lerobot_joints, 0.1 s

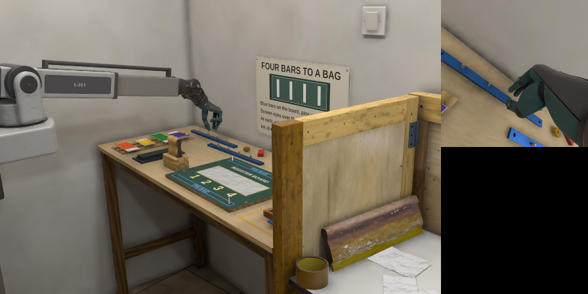R joints -12 80 289 -10 -44 17, 898 177 65, -1 1 -100, 100 0 -1, 15, tips 15 33 122, 24 62 123, 6 63 123, -8 31 78, -18 32 70. Torso joints 704. Base. Camera -301 -1673 645, 53 79 -29, 82 -57 -4
{"j1.pos": -12.3, "j2.pos": 79.6, "j3.pos": 288.7, "j4.pos": -10.1, "j5.pos": -44.4, "j6.pos": 17.5, "grip.pos": 16, "thumb_x.pos": 15.3, "thumb_y.pos": 32.9, "thumb_z.pos": 122.1, "index_x.pos": 23.7, "index_y.pos": 62.5, "index_z.pos": 122.8, "middle_x.pos": 6.1, "middle_y.pos": 62.6, "middle_z.pos": 123.1, "ring_x.pos": -8.3, "ring_y.pos": 31.3, "ring_z.pos": 78.1, "little_x.pos": -18.0, "little_y.pos": 32.5, "little_z.pos": 69.9, "t1.pos": 704.4, "forward.pos": 0.0, "left.pos": 0.0, "turn_left.pos": 0.0}

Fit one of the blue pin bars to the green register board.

{"j1.pos": -13.4, "j2.pos": 79.1, "j3.pos": 306.4, "j4.pos": -11.2, "j5.pos": -44.1, "j6.pos": 19.3, "grip.pos": 35, "thumb_x.pos": 15.3, "thumb_y.pos": 22.9, "thumb_z.pos": 122.1, "index_x.pos": 23.7, "index_y.pos": 72.5, "index_z.pos": 122.8, "middle_x.pos": 6.1, "middle_y.pos": 71.6, "middle_z.pos": 123.1, "ring_x.pos": -8.3, "ring_y.pos": 31.2, "ring_z.pos": 77.7, "little_x.pos": -17.7, "little_y.pos": 32.7, "little_z.pos": 70.5, "t1.pos": 704.4, "forward.pos": 0.0, "left.pos": 0.1, "turn_left.pos": 0.0}
